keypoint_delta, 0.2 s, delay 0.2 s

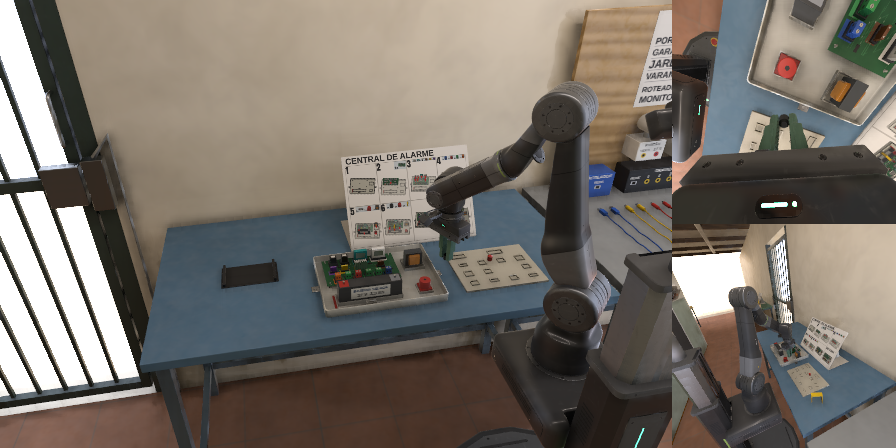R 283 847 1189, 1 100 1, -60 0 80, 14. Base. Camera 1771, -2 53 85, 100 3 0

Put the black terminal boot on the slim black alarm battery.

R394494465491499509504500485 B500500500
